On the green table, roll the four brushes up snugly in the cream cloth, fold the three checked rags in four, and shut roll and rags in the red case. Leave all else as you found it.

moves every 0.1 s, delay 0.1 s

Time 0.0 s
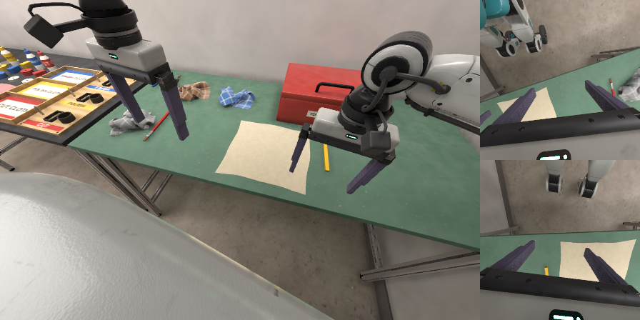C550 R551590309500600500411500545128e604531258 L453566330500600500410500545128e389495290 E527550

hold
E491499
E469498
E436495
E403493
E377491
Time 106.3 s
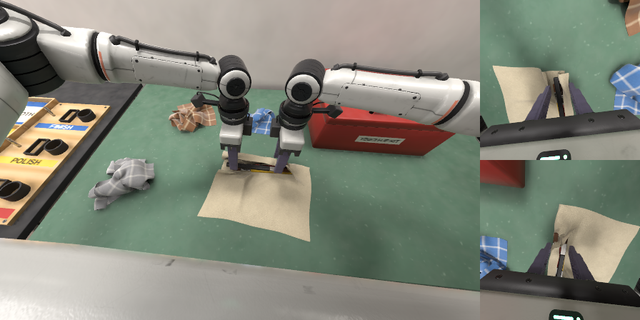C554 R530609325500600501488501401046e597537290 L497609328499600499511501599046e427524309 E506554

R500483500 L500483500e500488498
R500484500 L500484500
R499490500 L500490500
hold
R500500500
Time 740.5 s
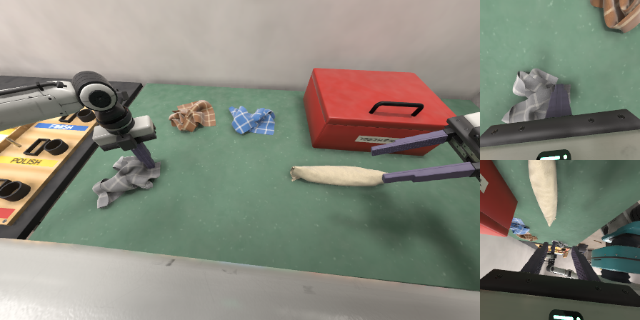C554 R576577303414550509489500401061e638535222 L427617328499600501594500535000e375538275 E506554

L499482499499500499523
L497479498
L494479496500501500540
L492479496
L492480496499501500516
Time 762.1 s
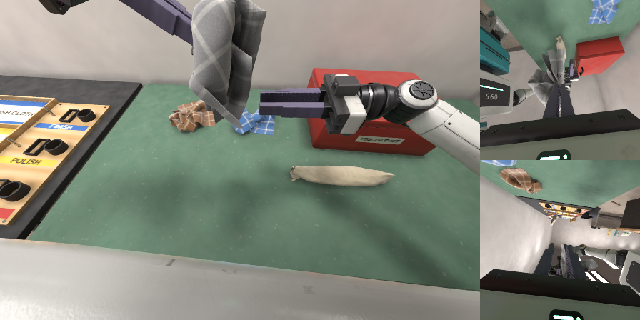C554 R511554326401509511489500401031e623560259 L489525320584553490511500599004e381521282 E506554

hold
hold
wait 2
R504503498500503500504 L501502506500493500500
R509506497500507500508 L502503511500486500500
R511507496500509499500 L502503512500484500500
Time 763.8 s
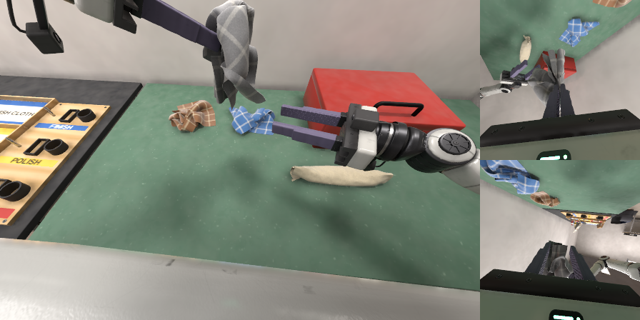C554 R520562323411511544456500410051e633555240 L491530335572553545448500585004e376517274 E506554

R490498511500506499500 L499505511500484500500
R490498511500506499500 L499504510500485500500
R490498509499506500500 L499503510500487500500
R490497509499505500500e498462522 L499503510500487500500
R491498510500506499500e493462524 L498504510500485500500e513486509
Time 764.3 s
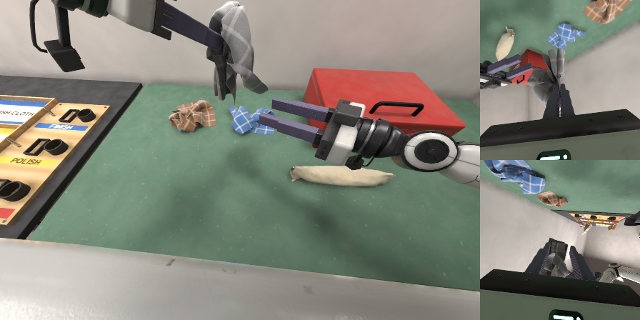C554 R515561329416511553446500416051e632544249 L490532341558553562427500568004e380512277 E506554

R491500512499507499500e490464524 L498504510500484500500
R491499512499507499500e487470524 L498504510500484500500
R490499512499506499500e487475522 L498504511500484500500
R490499511500506499500 L498504511500484500500
R492499509500505499500 L499502508500488500500
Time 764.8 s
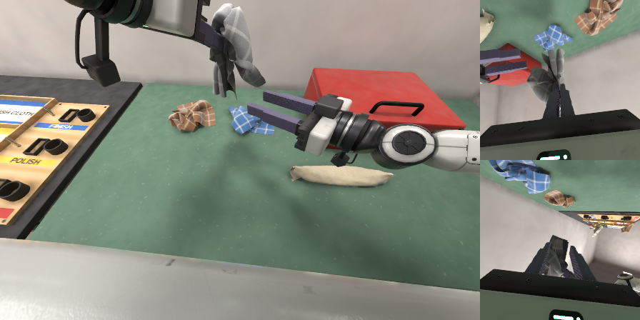C554 R509560335423513563437500423051e626527261 L489534347537553576410500544004e389504283 E506554

L499501503500494500500
R499500501500501499500
hold
hold
hold
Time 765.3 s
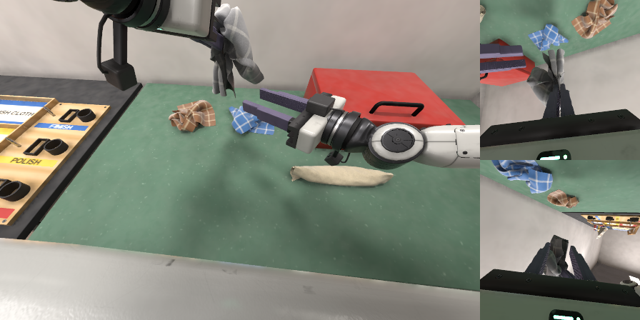C554 R508560337426514566434501425051e623523266 L489535348531553579407500536004e394502286 E506554

hold
hold
hold
hold
hold
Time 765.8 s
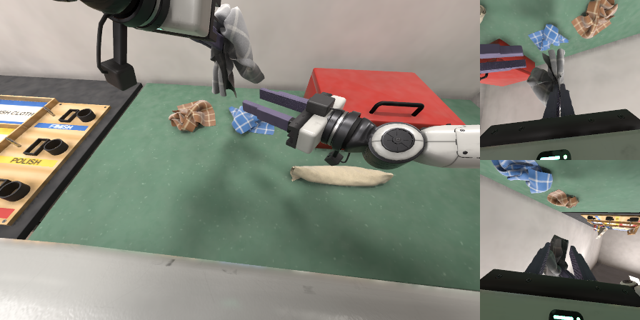C554 R508560337426514565434501425051e623523266 L489535348531553579407500536004e393502286 E506554

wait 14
R500500500500501501495
R497500502501506501500
R494501503501510501489
R493502504501512501500
R494502504502514501495
R494502504502514502500
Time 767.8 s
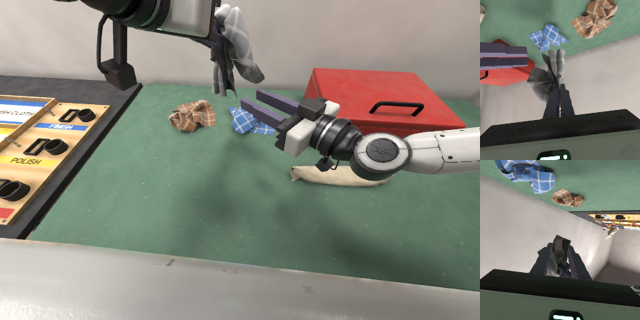C554 R506560338434512575425500434040e617521273 L489535348531553579407500536004e394502286 E506554

R495502504502513502495
R496502502501510501500
R496501501501507501500
R493500499501505501500e493534508
R495500501501506501500e505570498
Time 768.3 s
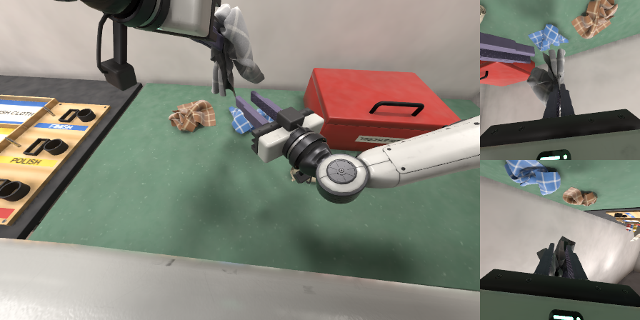C554 R503561339451508587413500451030e604524285 L489535348531553579407500536004e393502286 E506554

R500501506501505501500e506576489
R501501510501503500500e504560486
R498501511e500535491
R496501510e497516497
R497500507e498507499
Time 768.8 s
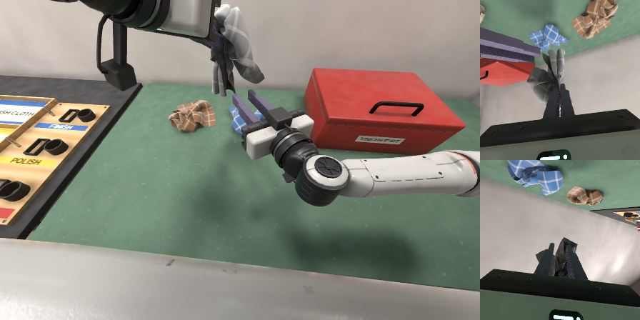C554 R501562343457508590410500457030e605555281 L489535348531553579407500536004e393502286 E506554

hold
hold
R500501500
hold
hold
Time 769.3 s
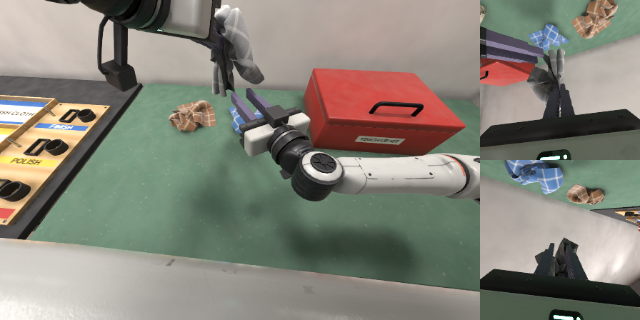C554 R500562344457507590410500457030e605557281 L489535348531553579407500536004e393502286 E506554

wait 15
L501500498
L502500497
L502500496
L502500495
L503499495
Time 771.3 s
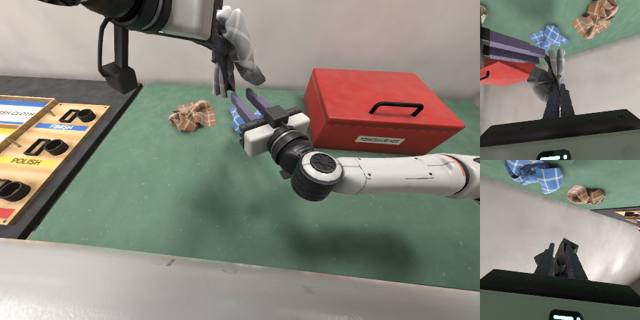C554 R500562344457507590410500457030e605557281 L490535346531553579407500536004e394501286 E506554

L503499496
L502500496
L501500496
L502500496
L502500496
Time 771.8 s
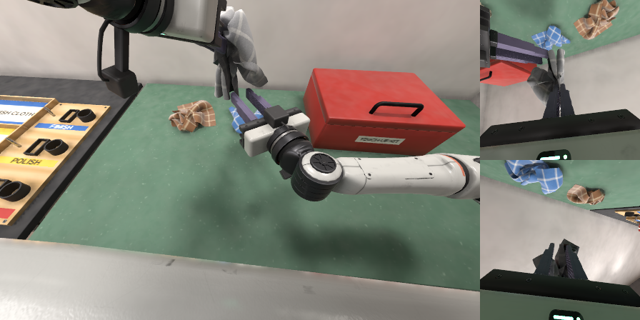C554 R500562344457507590410500457030e605557281 L491535344531553579407500536004e395501287 E506554

L501500497
hold
hold
hold
hold
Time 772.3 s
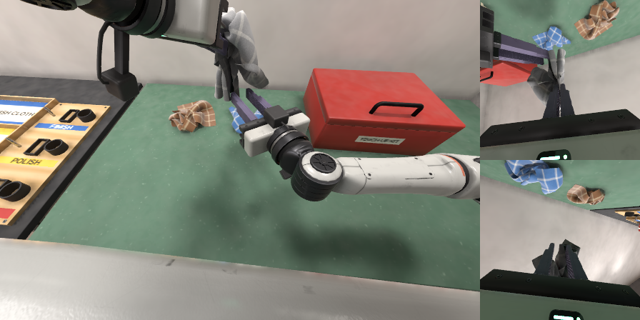C554 R500562344457507590410500457030e605557281 L491535343531553579407500536004e395500287 E506554

R500500500500500500471
hold
hold
hold
hold
hold
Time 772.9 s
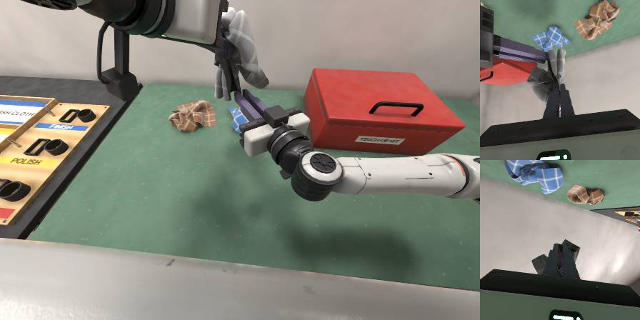C554 R500562344457507590410500457000e605557281 L491535343531553579407500536004e395500287 E506554

hold
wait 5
L500498503
L499497506
L499497506
R500500500500500500540 L498497506
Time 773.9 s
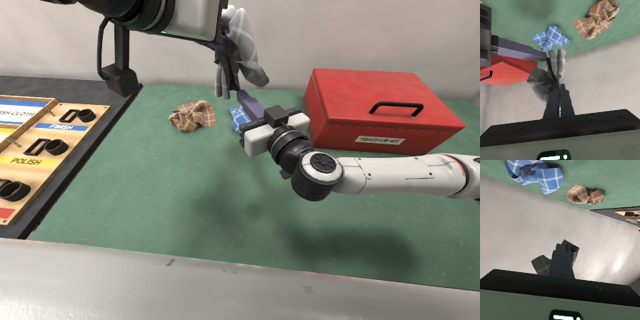C554 R500562344457507590410500457000e605557281 L491534344531553579407500536004e395500287 E506554

L498497507
L498497507
L498497506
L498497506
L499498504
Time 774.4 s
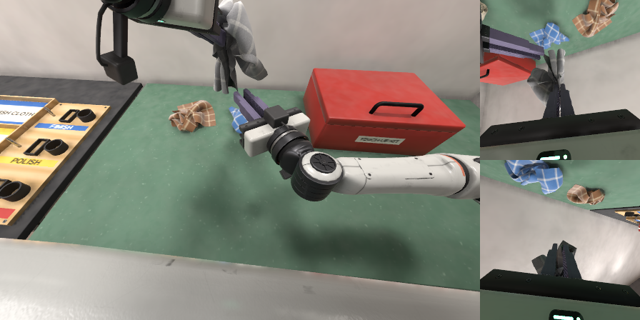C554 R500562344457507590410500457026e605557281 L490533348531553579407500536004e395501287 E506554

hold
hold
hold
hold
hold
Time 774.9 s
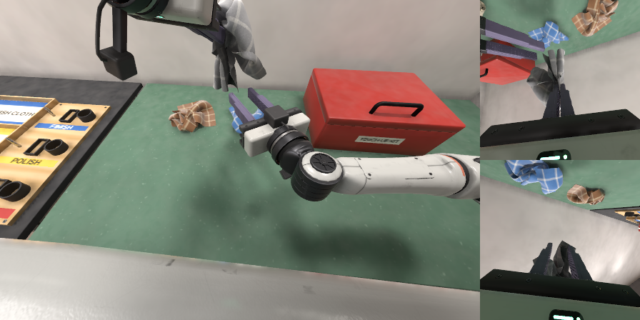C554 R500562344457507590410500457040e605557281 L490532349531553579407500536004e395501287 E506554

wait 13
L501499498
L502499495
L503499494
L503500494
L502500494
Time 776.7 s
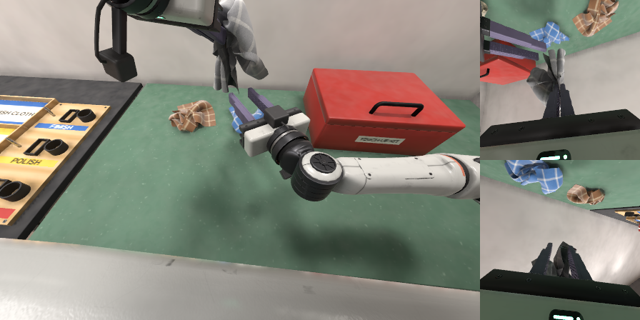C554 R500562344457507590410500457040e605557281 L491532347531553579407500536004e395500287 E506554

L502499495
L503499495e503494498
L503499494
L503499494
L502499495
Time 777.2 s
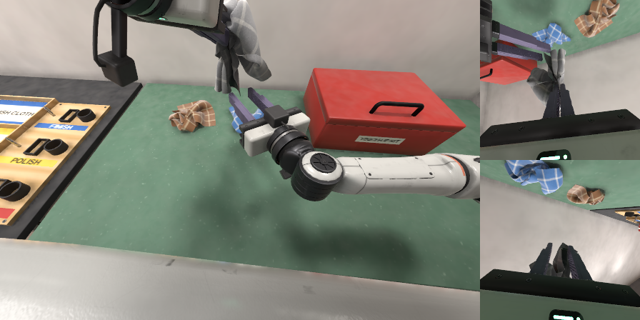C554 R500562344457507590410500457040e605557281 L492531344531553579407500536004e396498286 E506554

hold
hold
R500500500500500500490 L500500500
hold
hold
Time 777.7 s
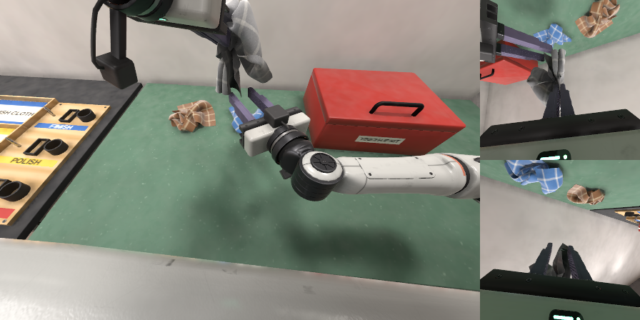C554 R500562344457507590410500457040e605557281 L493531343531553579407500536004e397498286 E506554

hold
hold
hold
R500500500500500500490
hold
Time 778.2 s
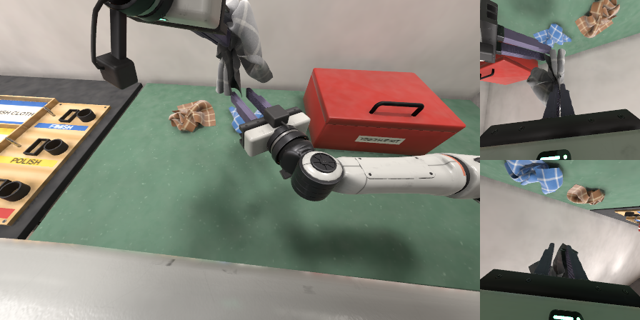C554 R500562344457507590410500457030e605557281 L493531343531553579407500536004e397498286 E506554

hold
L500501500
L500503500
L500504500
R500500500500500500497 L500504500
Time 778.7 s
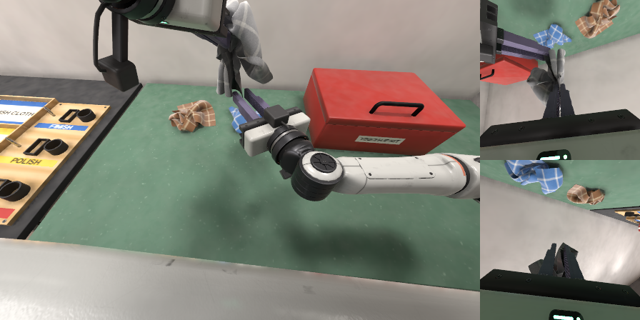C554 R500562344457507590410500457020e605557281 L493532343531553579407500536004e397498287 E506554

R500500500500500500497 L500504500
L500504500
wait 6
R500500500500500500483
hold
hold
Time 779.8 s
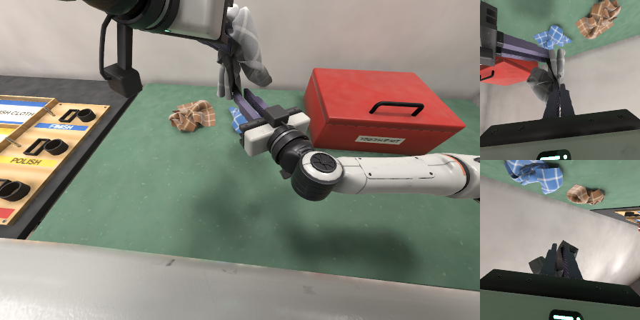C554 R500562344457507590410500457017e605557281 L493534343531553579407500536004e397499287 E506554

hold
hold
hold
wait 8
R502499498501494501500 L498503499500506500500
R503499496502489501500 L496506499500511500500
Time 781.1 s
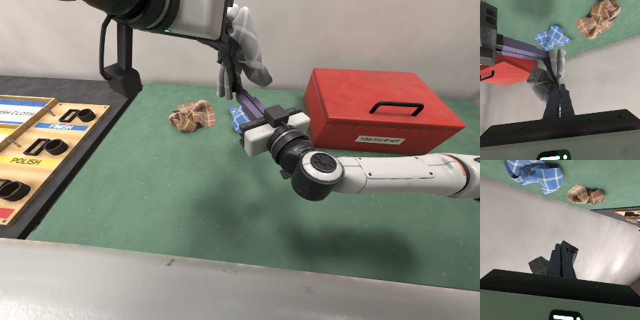C554 R500562344457507590410500457002e605557281 L493534343531553579407500536004e397499287 E506554

R503499495502487501500 L494508498500513500500
R504499495501487501500 L494509498500514500500
R505500495501487501500 L495508498499514500500
R505499494502487501500 L495508498499514500500
R504499494502487501500 L495508498500514499500
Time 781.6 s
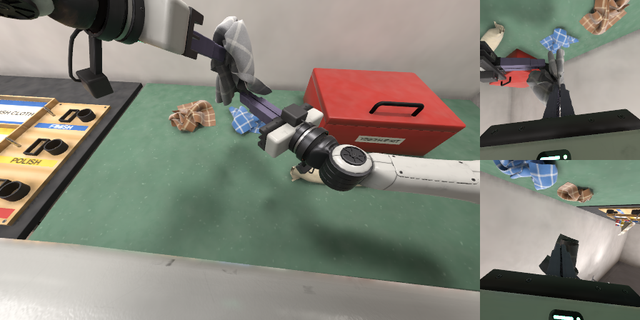C554 R503561342438504578422499438002e617553271 L490538342549553569418500558004e384509281 E506554

R504499494501487501500 L494508498500514499500
R504499494501487501500e511502483 L494507497500514500500
R504499494502486501500e508508484 L496507496500514500500
R503499493501486501500e504519484 L497507496500513500500
R503500493500486500500e499527485 L497506495501512500500
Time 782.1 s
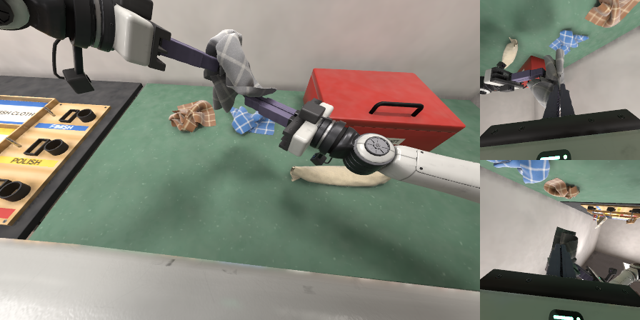C554 R505561339420500561439500420002e624554261 L487542340566553554436500577004e375518273 E506554

R502498493500485500500e495527489 L497506494501511499500
R502498493500485500500 L498506494501511499500
R502498492500485501500 L498506494500512499500
R502498492500485501500 L499505493500512500500
R502497492500485500500 L498505493501512500500
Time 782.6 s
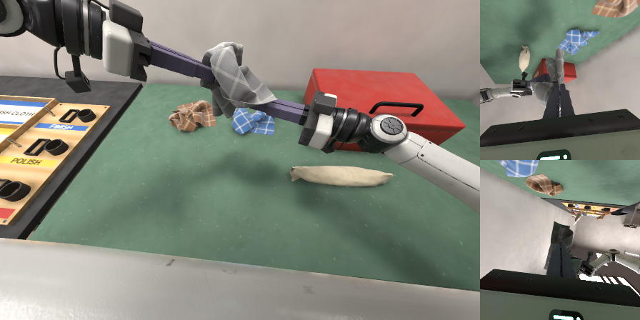C554 R507560335407500537463500407002e622567256 L486546337577551539455501589004e373524270 E506554

R503496492500485500500e489508510 L497506493501511499500
R503495492500485500500e489507512 L498505494500511499500
R502493492500487499500 L499502494500511499500
R502488493500492496500 L499499493501509499500e501499501
R502485493499497492500 L499496493501506499500e500497499
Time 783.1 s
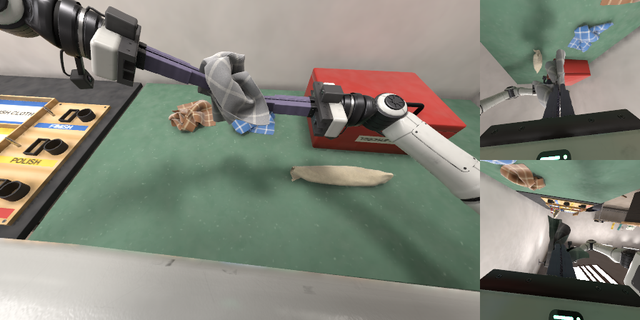C554 R508557331401500510490500401002e617569262 L485548334584550522474501597004e372527270 E506554

R502482492499499490500 L499493494500505500500e501500502
R502480493499500490500 L500493494500505500500e501500502
R502479494499500490500 L501493495500505499500
R502478493500500490500 L500492494500505499500
R502478493500500490500 L500492494500505499500
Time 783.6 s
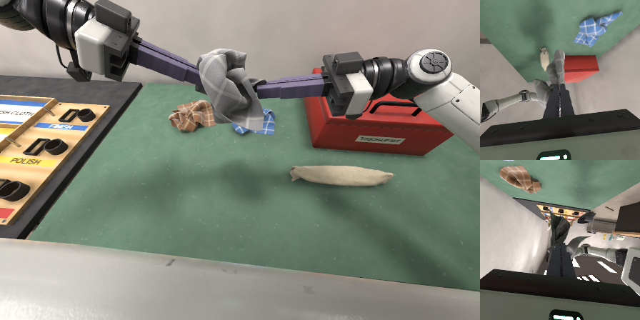C554 R509547327402517508492500400002e621555265 L485544330587548513485500599004e373527271 E506554

R502479493499500490500 L500493495500504499500
R502480493499499490500 L500493495500504500500
R502481493499499491500 L499494495500504500513
R503484495499501492500 L499496497501504499500
R503487497500501494500 L499497499500503499529
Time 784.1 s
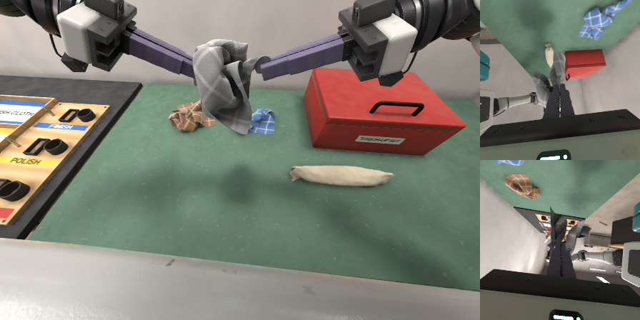C554 R510536323407536507492500400002e621541269 L485540327588547506493500600004e373526272 E506554

R502491497500501494500 L499497500500502499500
R501492498499501494500e499483503 L498498500500501498517
R501493498499501494500 L496500500500501498500
R501493498499501494500 L494502500500502498500
R501494498500501495500 L490507500500502498500
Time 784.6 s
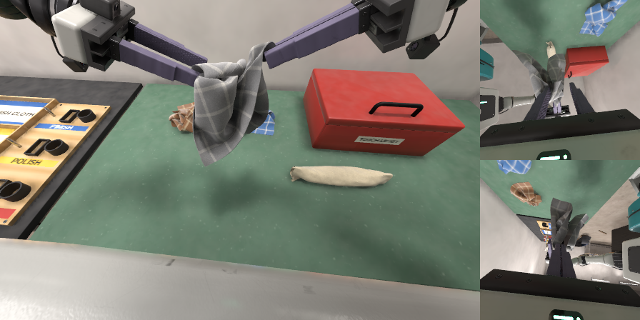C554 R511532322412547509490500401002e620533271 L484540327590544503496500600050e373528272 E506554

R501494498500500495500 L486511499500503497500
R501495498499500495500 L483514498500504496500
R500495499499500496500 L481516499500504496500
R500496499500500496500 L480517499500503497500
R501496499500500495500 L481517499500503497500
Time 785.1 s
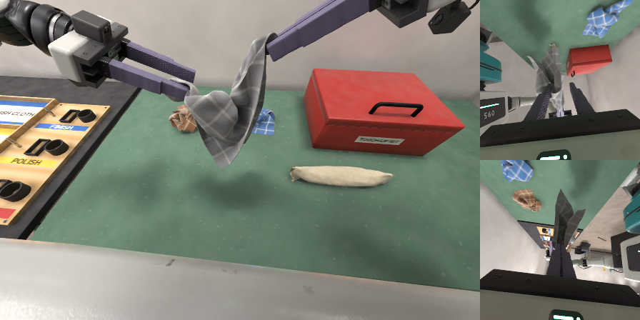C554 R512528321417555509489500401002e618528273 L476546326592539498503500600050e371532268 E506554

R501495498499500495500 L481517499500504497500
R501495499499500495500 L481517499499504497500
R501496499500500496500 L480517499499504496500
R501496499500500496500 L482516499500503497500
R501497499 L489510499500502498500
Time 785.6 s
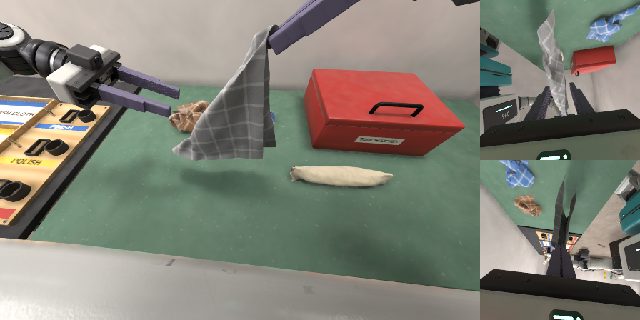C554 R512526320422562509489500401002e616522275 L465555326594532491509500600050e369536264 E506554

hold
hold
hold
hold
hold
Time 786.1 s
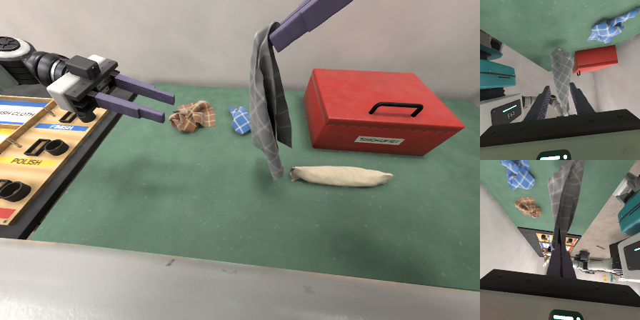C554 R512525320424564509489500401002e615521275 L462558326595530489511500599050e369537264 E506554

hold
hold
hold
hold
hold
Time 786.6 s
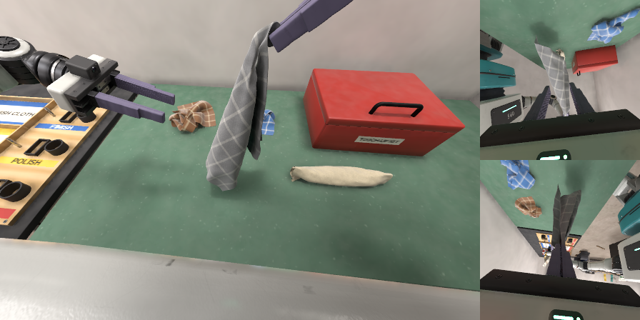C554 R512525320424564509489500401002e615521275 L463558326595531489511500599050e369537264 E506554

hold
hold
hold
hold
hold
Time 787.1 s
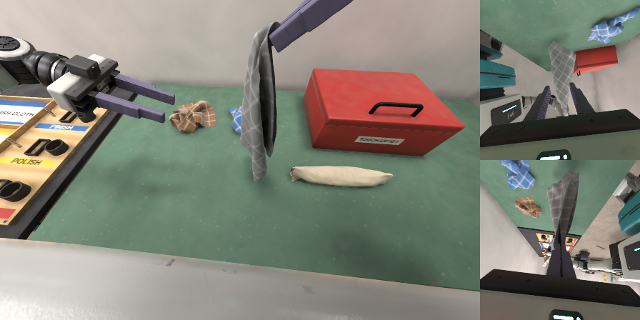C554 R512525320424564509489500401002e615521275 L463558326595531489511500599050e369537264 E506554

hold
hold
hold
hold
hold
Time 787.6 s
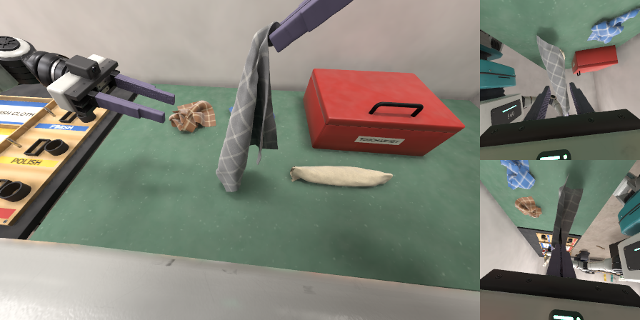C554 R512525320424564509489500401002e615521275 L463558326595531489511500599050e369537264 E506554

hold
hold
hold
hold
hold
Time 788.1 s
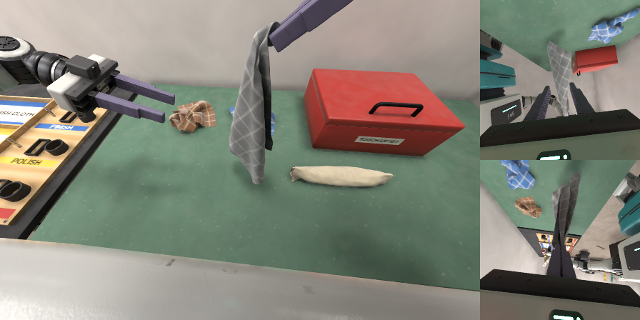C554 R512525320424564509489500401002e615521275 L463558326595531489511500599050e369537264 E506554

hold
hold
hold
hold
hold
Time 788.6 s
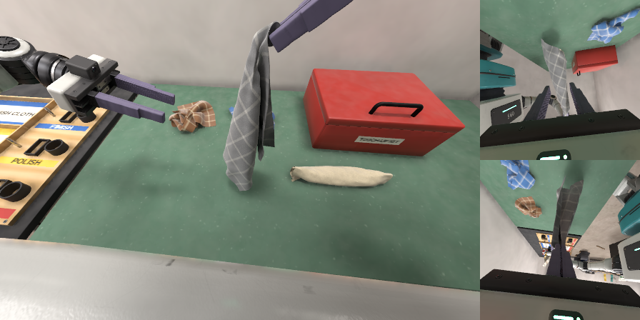C554 R512525320424564509489500401002e615521275 L463558326595531489511500599050e369537264 E506554

hold
hold
hold
hold
hold
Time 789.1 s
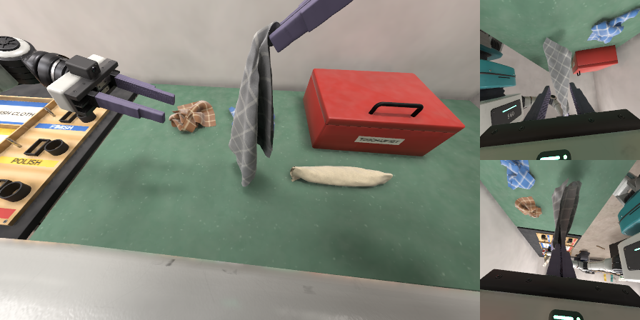C554 R512525320424564509489500401002e615521275 L463558326595531489511500599050e369537264 E506554

hold
hold
hold
hold
hold
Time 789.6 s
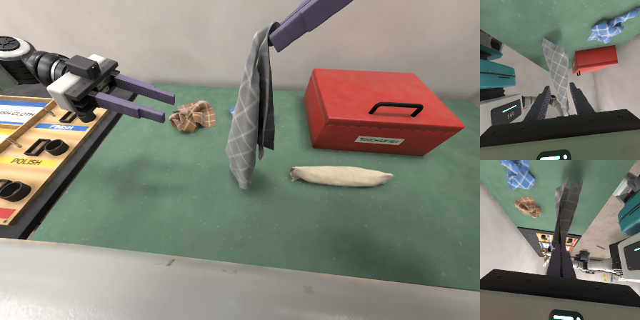C554 R512525320424564509489500401002e615521275 L463558326595531489511500599050e369537264 E506554

hold
hold
hold
hold
hold
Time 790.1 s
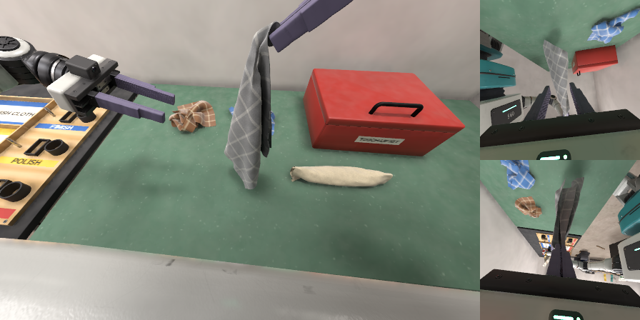C554 R512525320424564509489500401002e615521275 L463558326595531489511500599050e369537264 E506554

hold
hold
hold
hold
hold
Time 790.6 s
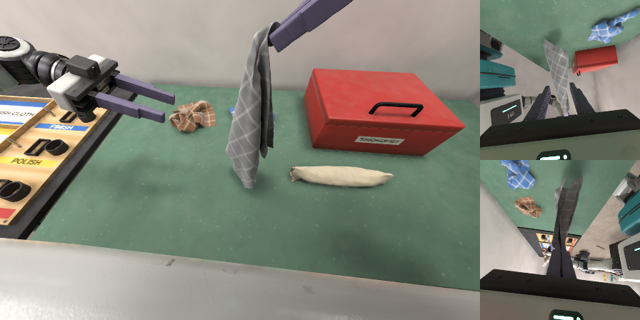C554 R512525320424564509489500401002e615521275 L463558326595531489511500599050e369537264 E506554

hold
hold
hold
hold
hold
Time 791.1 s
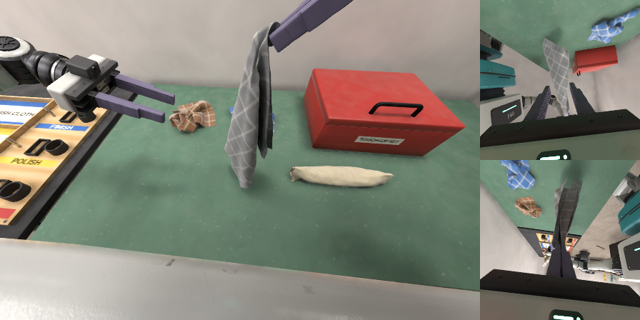C554 R512525320424564509489500401002e615521275 L463558326595531489511500599050e369537264 E506554

hold
hold
hold
hold
hold
